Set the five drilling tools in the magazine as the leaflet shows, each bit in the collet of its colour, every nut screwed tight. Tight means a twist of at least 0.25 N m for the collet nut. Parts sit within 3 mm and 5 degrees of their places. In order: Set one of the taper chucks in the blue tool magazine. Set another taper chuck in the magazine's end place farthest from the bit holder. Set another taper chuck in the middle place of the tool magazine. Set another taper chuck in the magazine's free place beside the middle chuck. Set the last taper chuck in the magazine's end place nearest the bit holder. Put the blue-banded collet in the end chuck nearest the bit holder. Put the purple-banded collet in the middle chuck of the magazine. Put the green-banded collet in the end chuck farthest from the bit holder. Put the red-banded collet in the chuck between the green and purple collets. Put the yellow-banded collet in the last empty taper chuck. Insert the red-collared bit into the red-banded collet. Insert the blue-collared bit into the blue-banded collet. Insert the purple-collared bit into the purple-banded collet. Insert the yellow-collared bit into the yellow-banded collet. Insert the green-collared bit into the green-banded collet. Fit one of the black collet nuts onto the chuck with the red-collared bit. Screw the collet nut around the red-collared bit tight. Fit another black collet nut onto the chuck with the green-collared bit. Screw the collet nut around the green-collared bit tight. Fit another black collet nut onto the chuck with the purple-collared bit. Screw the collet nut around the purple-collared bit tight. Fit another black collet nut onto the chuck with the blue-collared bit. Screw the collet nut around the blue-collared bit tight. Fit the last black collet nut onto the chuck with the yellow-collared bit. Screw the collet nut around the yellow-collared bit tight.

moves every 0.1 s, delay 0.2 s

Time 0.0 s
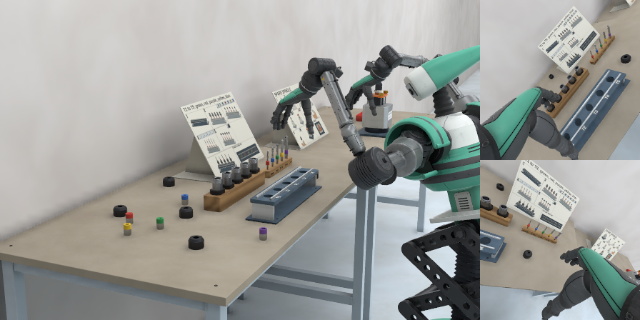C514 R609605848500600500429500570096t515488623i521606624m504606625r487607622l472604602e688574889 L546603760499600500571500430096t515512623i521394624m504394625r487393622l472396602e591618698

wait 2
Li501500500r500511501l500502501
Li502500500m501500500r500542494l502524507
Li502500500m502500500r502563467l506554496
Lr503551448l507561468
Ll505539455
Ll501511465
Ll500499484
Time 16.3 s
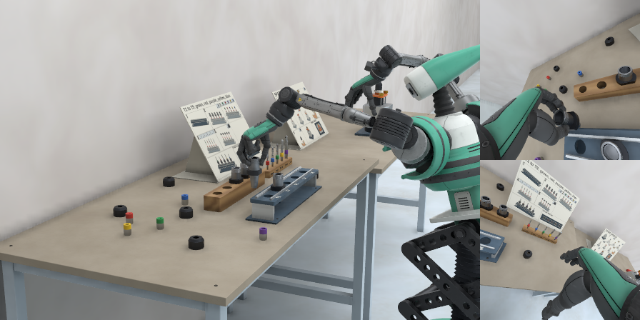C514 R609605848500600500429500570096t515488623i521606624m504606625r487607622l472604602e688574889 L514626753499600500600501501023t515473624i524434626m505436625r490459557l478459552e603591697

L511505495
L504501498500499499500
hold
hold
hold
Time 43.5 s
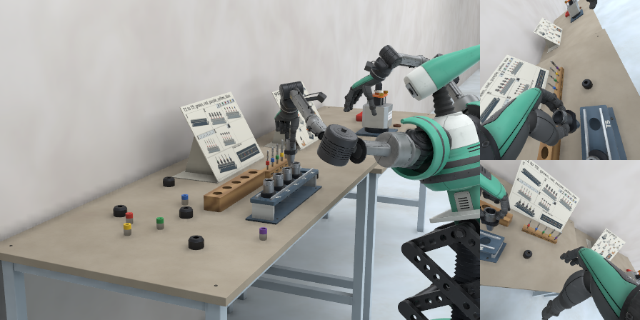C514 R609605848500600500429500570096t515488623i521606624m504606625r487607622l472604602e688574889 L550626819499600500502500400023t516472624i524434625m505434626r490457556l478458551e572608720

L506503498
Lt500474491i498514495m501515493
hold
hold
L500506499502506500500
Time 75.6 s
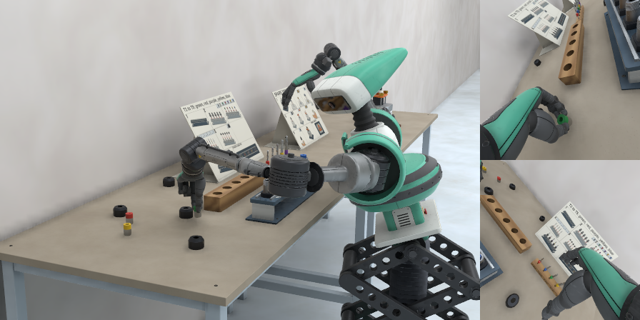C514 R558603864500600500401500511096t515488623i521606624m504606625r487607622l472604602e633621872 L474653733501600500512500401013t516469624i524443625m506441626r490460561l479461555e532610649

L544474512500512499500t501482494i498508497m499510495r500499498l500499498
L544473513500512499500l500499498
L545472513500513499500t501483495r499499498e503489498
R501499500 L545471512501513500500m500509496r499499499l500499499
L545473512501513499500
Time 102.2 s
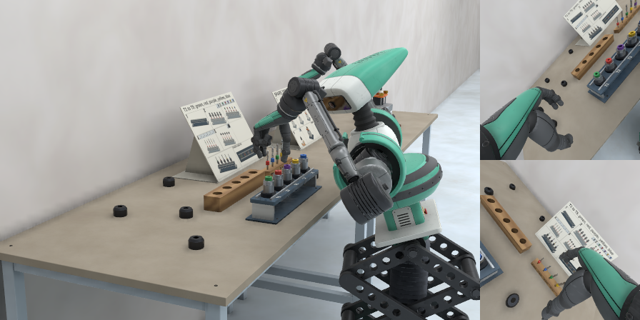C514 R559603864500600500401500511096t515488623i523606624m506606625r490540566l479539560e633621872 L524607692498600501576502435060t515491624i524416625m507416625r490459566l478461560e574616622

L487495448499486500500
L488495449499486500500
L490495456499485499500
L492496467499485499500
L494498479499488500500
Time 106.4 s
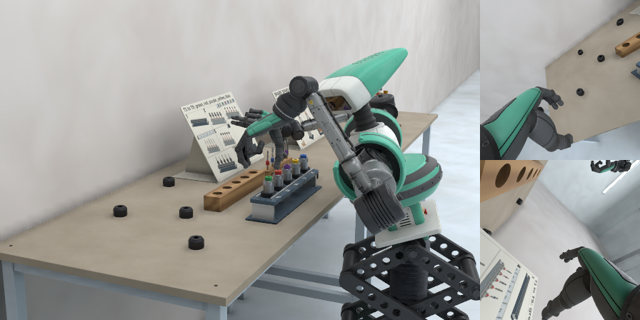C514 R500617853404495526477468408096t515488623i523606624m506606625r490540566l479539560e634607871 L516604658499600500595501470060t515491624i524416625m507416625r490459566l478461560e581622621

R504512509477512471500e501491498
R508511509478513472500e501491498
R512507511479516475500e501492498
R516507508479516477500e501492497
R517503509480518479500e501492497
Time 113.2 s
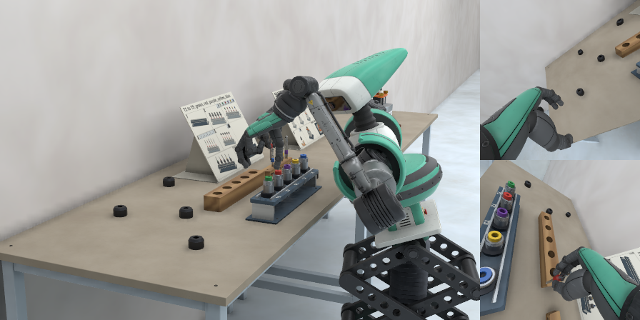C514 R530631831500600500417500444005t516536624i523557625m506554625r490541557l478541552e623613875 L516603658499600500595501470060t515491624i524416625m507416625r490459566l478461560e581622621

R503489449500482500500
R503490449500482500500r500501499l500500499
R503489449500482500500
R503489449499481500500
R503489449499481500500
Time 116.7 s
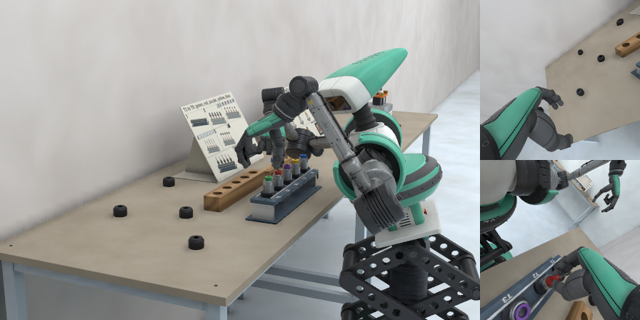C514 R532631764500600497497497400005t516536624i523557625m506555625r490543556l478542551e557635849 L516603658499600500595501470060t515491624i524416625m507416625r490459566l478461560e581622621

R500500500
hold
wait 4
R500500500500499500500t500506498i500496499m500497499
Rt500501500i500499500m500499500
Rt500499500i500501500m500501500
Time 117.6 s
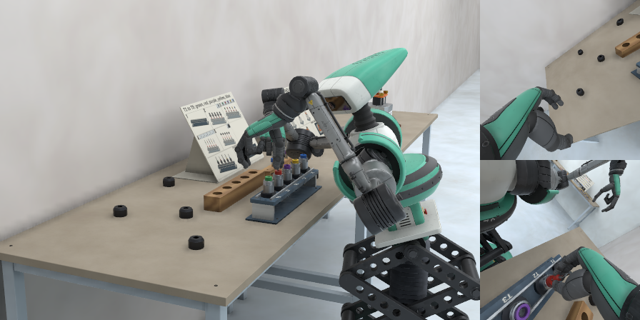C514 R532631764500600497497497400005t515536624i523557625m506555625r490543556l478542551e557636849 L516603658499600500595501470060t515491624i524416625m507416625r490459566l478461560e581622621

R500498500t500499500i499502500m500502500
R500490500t500498500i500502500m500502500
R500479500t500498500i500503500m500503500
R501466500t500493500i500507500m500510500r500499502l501499502
R501458503500501500500t500492500i500508500m500511500r500499504l500499503
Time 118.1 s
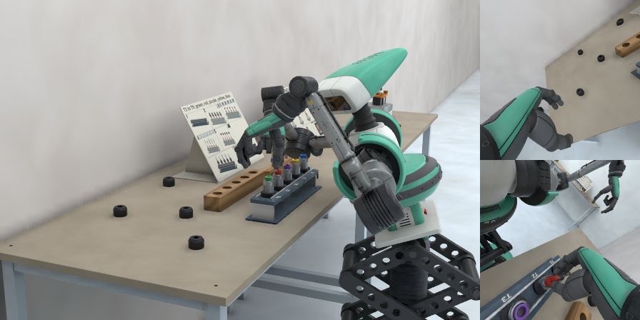C514 R532628764500600497497497400010t515533624i524560625m506557625r490543556l478542551e556635848 L516603658499600500595501470060t515491624i524416625m507416625r490459566l478461560e581622621

R501460516500506500500r500497505l501498506
R501470531500511500500r500499506
R500487544500513500500r500500504l500500503
R501501551500514500500r500501503l500500502
R501509553501514499500r500500502l500500502
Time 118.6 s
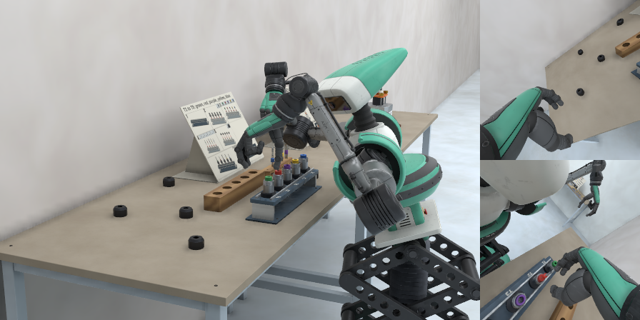C514 R532611770499600497489496401027t515526624i524568625m506568625r490540561l478540556e555624849 L516604658499600500595501470060t515491624i524416625m507416625r490459566l478461560e581622621

R501511552501513499500r500500502
R500512552501513500500e544507529
R500512553501513500500r500500501l501500501e547504526
R501512553501513499500
R501511552501513499500
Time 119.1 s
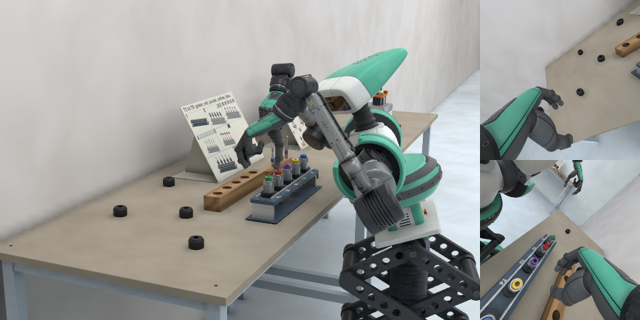C514 R532615798499600497464497407028t515525624i524568625m506568625r490541565l478540559e575629866 L516603658499600500595501470060t515491624i524416625m507416625r490459566l478461560e581622621

R501512552501514499500
R500512552501514500500
R500511551501513500500
R501510548501512500500
R501509540501510500500e536481501
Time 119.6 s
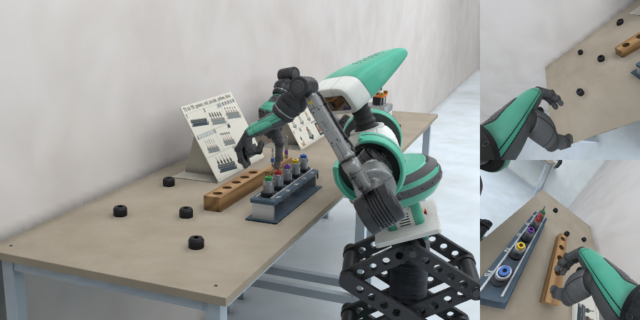C514 R533622829499600498440497420028t515525624i524568625m506568625r490541566l479540560e602628875 L516603658499600500595501470060t515491624i524416625m507416625r490459566l478461560e581622621

R500507531502508500500
R500507527501507499500
R500506528500507499500
R500509537501509499500
R501511546501512499500
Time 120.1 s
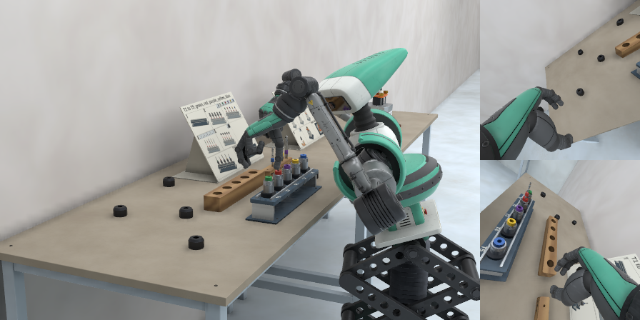C514 R533626849499600498427498431028t515525624i524568625m506568625r490541566l479540560e616626875 L516604658499600500595501470060t515491624i524416625m507416625r490459566l478461560e582622621

R501517548501513499500
R500523544501513500500
R500531528501509500500
R500536510
R500531501
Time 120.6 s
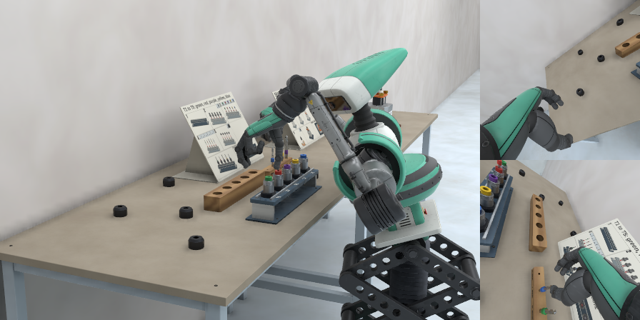C514 R533635872499600499414499449028t515525624i524568625m506568625r490541566l479540560e615638873 L516603658499600500595501470060t515491624i524416625m507416625r490459566l478461560e581622621

R500522499
R500511499
hold
hold
R500510500500500499500t500502500i500498500m500497500
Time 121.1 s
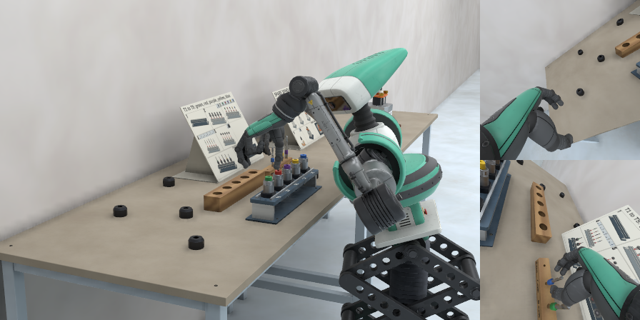C514 R533647873499600500414499450028t515525624i524568625m506568625r490541566l479540560e616649869 L516603658499600500595501470060t515491624i524416625m507416625r490459566l478461560e581622621

R499519501t500505500i500495500m500495500
R499519501500500499500i500495500m500495500
R500512500t500504500i500495500m500495500
R501506500t500504500i500495500m500495500
Ri500495500m500495500
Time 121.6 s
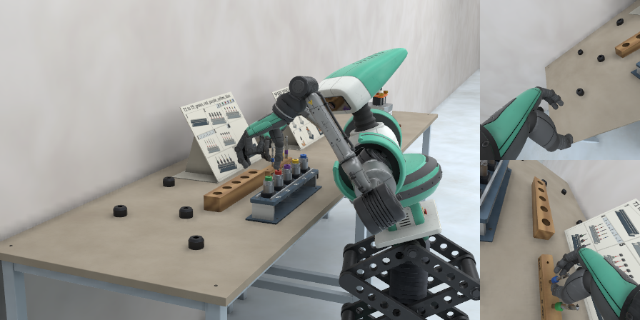C514 R533654873501600500414501450019t515529624i524563625m506563625r490541566l479540560e617652868 L516603658499600500595501470060t515491624i524416625m507416625r490459566l478461560e581622621

Rt500504500i500495500m500495500
Rt500504500i500494500m500495500
Rt500504500i500494500m500495500
Rt500499500i500499500m500494500
Rt500505499i499498499m500498499e503496502
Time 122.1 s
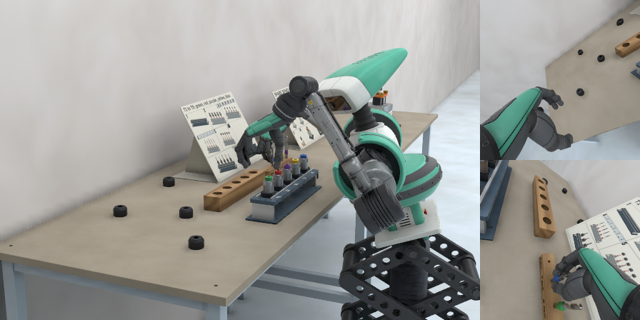C514 R533655873501600500414501450007t515534625i524556626m506556626r490541566l479540560e618652867 L516603658499600500595501470060t515491624i524416625m507416625r490459566l478461560e581622621

Rt501510497i499497498m500498497r500500498l500500498e510487505
Rr500500497e516479507
Rt500510497i499495498m500496498l501500497e517476507
Rr500500497e515476507
Ri499494498r500500497l501500498e513477506
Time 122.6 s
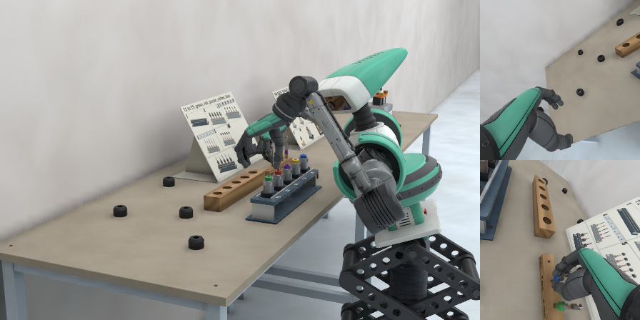C514 R533655873501600500414501450005t516535624i524556626m506556625r490541564l479540558e621647869 L516603658499600500595501470060t515491624i524416625m507416625r490459566l478461560e582622621

Rm500495498l500500498e511479504
Rt501509497r500500497l500500498e509481503
R500499500t501510497l500500498e508483502
Rr500501497l500501498e506484502
Rl500501498e507485501
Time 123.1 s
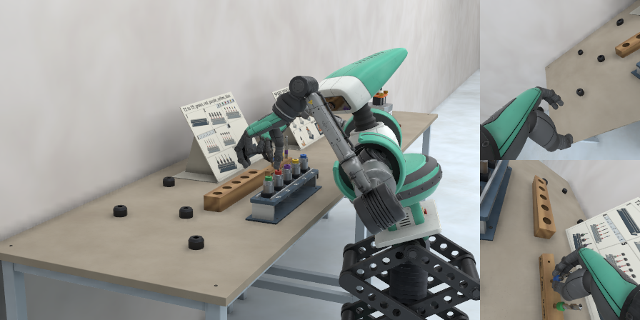C514 R533655873501600500414501450005t515535624i524555625m506555625r490540560l479540554e628635872 L516603658499600500595501470060t515491624i524416625m507416625r490459566l478461560e581622621

R500501499i498494498r500501498l500501498e504488501
Rm500494497e504488501
Rt501511497r499501499l500501499e503489501
Re503489501
Rr500501499
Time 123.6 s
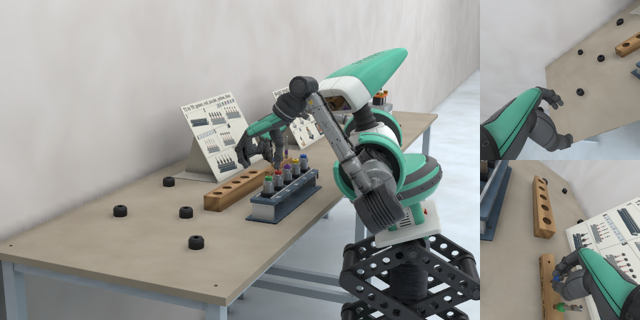C514 R533655873501600500413501450005t515535624i524555625m507555625r490541557l478541552e631628873 L516604658499600500595501470060t515491624i524416625m507416625r490459566l478461560e582622621

Rt501512496r500501499e502491501
Re503490501
Re503489500
Le499501500
Re501495500 Le498502499
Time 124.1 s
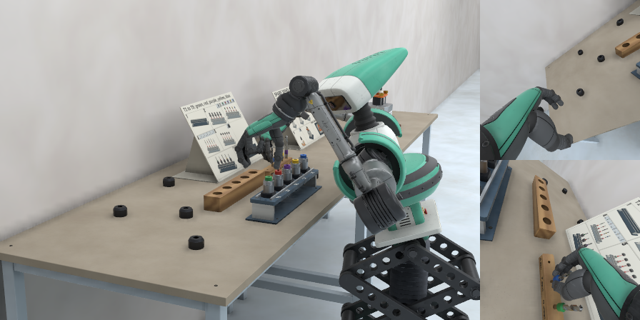C514 R533655873501600500414501450005t515535624i524555626m507555625r490543556l478542551e632623873 L516603658499600500595501470060t515491624i524416625m507416625r490459566l478461560e582622621

hold
hold
hold
hold
R500500499500499500500
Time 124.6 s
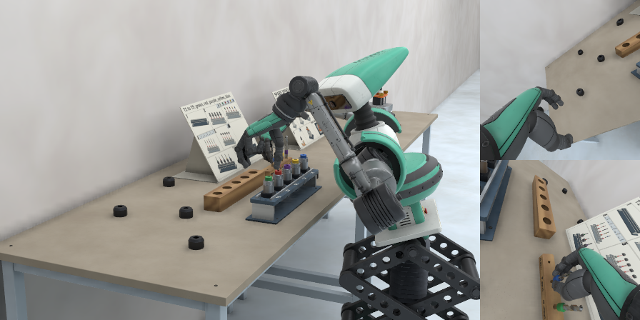C514 R533654873501600500413501450005t515535624i524555626m507555625r490543556l478542551e633621873 L516603658499600500595501470060t515491624i524416625m507416625r490459566l478461560e581622621

R500499499
R500493500
R500484500e497504501
R500473500e494505502 Le500500500
R501467497499499500500
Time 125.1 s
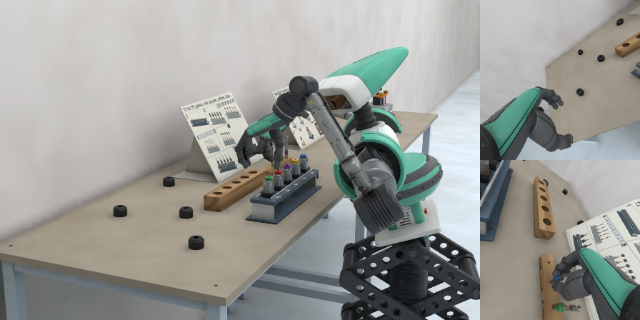C514 R533653873501600500414501449005t515535624i524555626m507555625r490543556l478542551e632621873 L516603658499600500595501470060t515491624i524416625m507416625r490459566l478461560e581622621

R507468483500492501500
R514475468500485500500
R518479460500481500500t502512496m499494498
R518481458500480499500
R518482457499480499500
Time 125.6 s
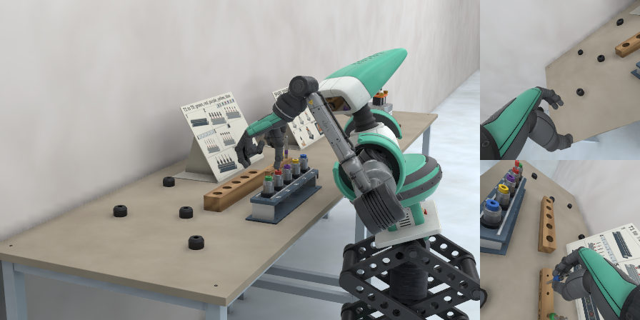C514 R537638864500600500422500437005t515535624i524555626m507555625r490543556l478542551e630621873 L516603658499600500595501470060t515491624i524416625m507416625r490459566l478461560e581622621

R518482457499480499500
R518482457499480500500
R518482457499480500500
R518482457500481499500
R518483457500480499500
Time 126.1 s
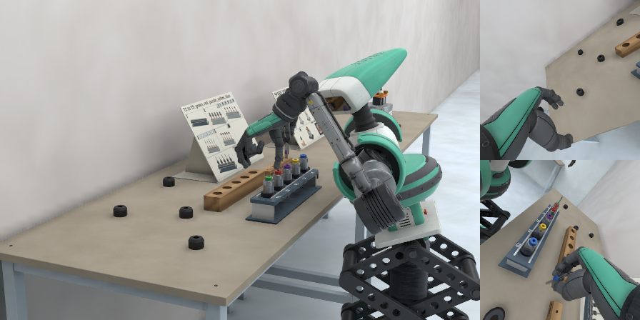C514 R546628841500600500450500413004t516535624i524555626m506555626r490543556l478542551e628620874 L516603658499600500595501470060t515491624i524416625m507416625r490459566l478461560e581622621

R518484458499480499500
R517486461499480500500
R512494471499480500500
R508502481499482499500
R504504490499489499500
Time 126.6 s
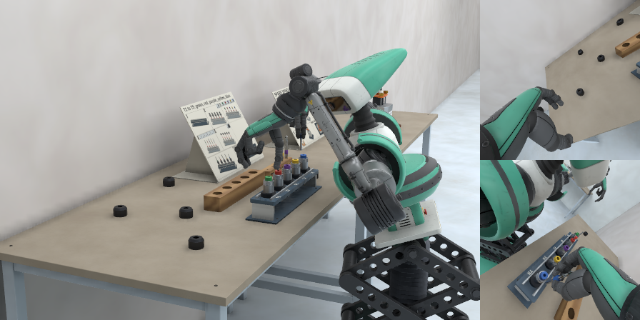C514 R555620820500600501484501401004t516535624i524555626m506555626r490543556l478542551e620615875 L516603658499600500595501470060t515491624i524416625m507416625r490459566l478461560e581622621

hold
hold
R500499500499500500500
hold
R500500501
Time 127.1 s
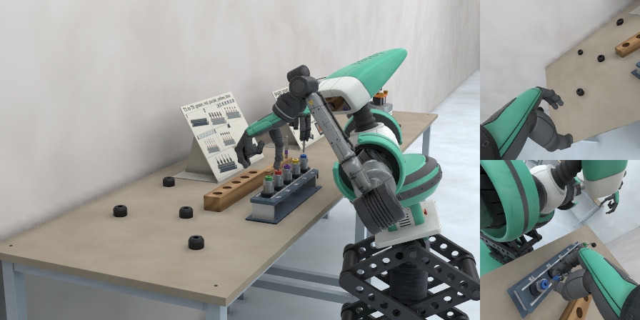C514 R557621816500600500498500400004t516535624i524555626m506555626r490543556l478542551e617612875 L516603658499600500595501470060t515491624i524416625m507416625r490459566l478461560e581622621

R499502502498500500500
R499504503495500500500
R499505502
R500505501
R500505500
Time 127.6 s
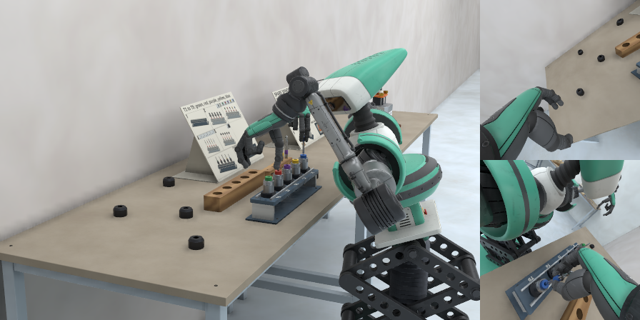C514 R556622817500600495498495400004t516535624i524555626m506555626r490543556l478542551e618614875 L516603658499600500595501470060t515491624i524416625m507416625r490459566l478461560e581622621

R500506499
R501506500
R501505500
R500505500t500512496
R500505500
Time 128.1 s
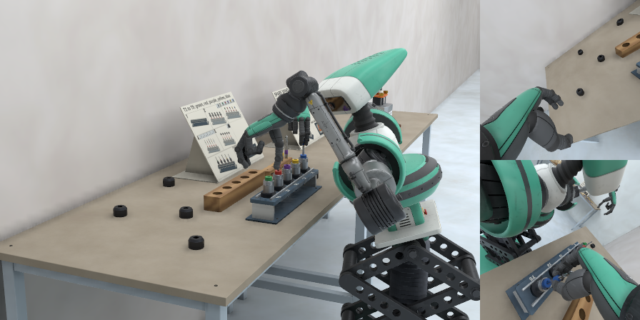C514 R557625817500600495498495400004t516535624i524555626m506555626r490543556l478542551e620615875 L516603658499600500595501470060t515491624i524416625m507416625r490459566l478461560e581622621

R500505500
R500505500
R500506500
R501506500
R501505500
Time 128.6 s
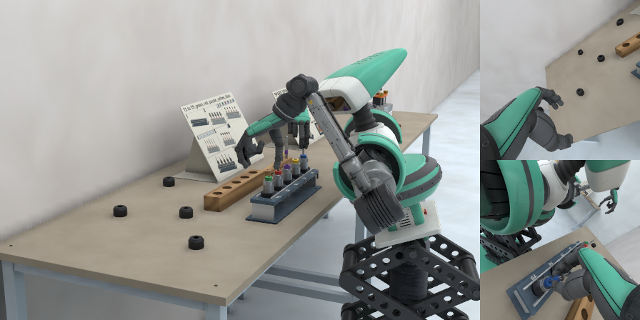C514 R556628817500600495498495400004t516535624i524555626m506555626r490543556l478542551e621616875 L516603658499600500595501470060t515491624i524416625m507416625r490459566l478461560e581622621

R500505500
R500505500
R500503500
R500500500
hold
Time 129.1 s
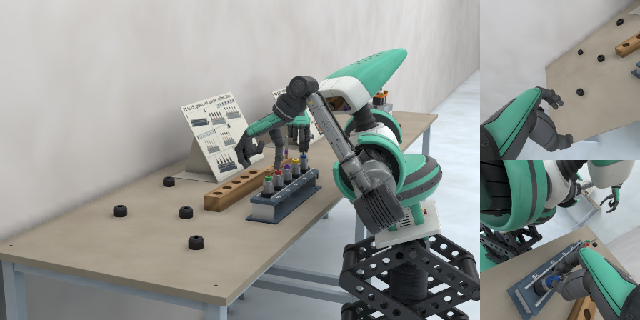C514 R557631817500600495498495400004t516535624i524555626m506555626r490543556l478542551e622617875 L516603658499600500595501470060t515491624i524416625m507416625r490459566l478461560e581622621

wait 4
Rt500511497
Rt500505498i499497499m500497498
Rt500499500i500501500m500501500
R500500500500499500500
R500498500t500499500i500502500m500502500
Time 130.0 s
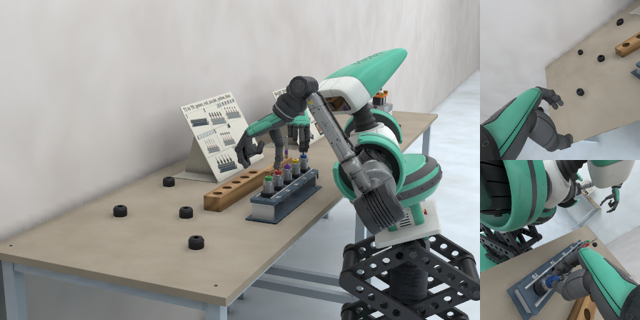C514 R556631817500600495498495400005t516535624i524555626m506555626r490543556l478542551e622617875 L516603658499600500595501470060t515491624i524416625m507416625r490459566l478461560e581622621

R500489500t500498500i500502500m500502500
R500478500500501500500t500497500i500503500m500504500
R500465500t500491500i500510500m500511500r500498503l500500502
R500456502500501500500i500510500m500511500r500498506l500499503
R499459514500507500500t500495500r500498506
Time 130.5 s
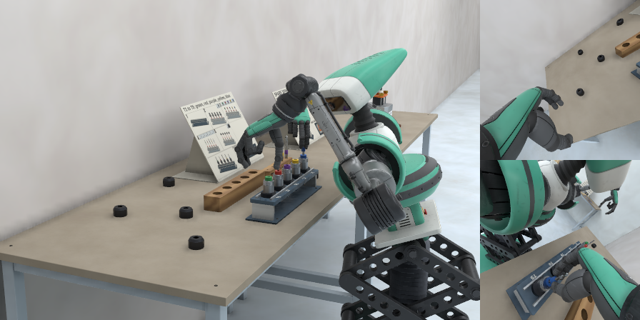C514 R556627817501600495498495400011t516532624i524559626m506558626r490543556l478542551e620615875 L516603658499600500595501470060t515491624i524416625m507416625r490459566l478461560e581622621

R497470529501513500500r500500503l501498505
R496487541501516500500r500500502l500499503
R496501548501517500500r500500502l500500503
R495509550501517500500r500499503l500500502
R495512550501517500500r500500502
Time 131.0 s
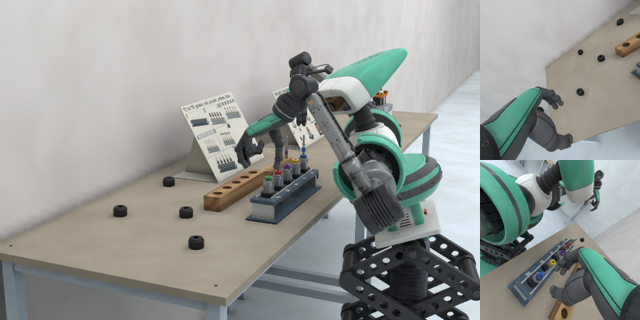C514 R556610825500600496485496401029t516525624i524568626m506569626r490540562l478540556e618612875 L516603658499600500595501470060t515491624i524416625m507416625r490459566l478461560e581622621

R495512550501517500500r500500502
R495512550502517500500l501500501
R495512550502517500500
R494513550502517500500l501499501
R494513550502516499500e505502500
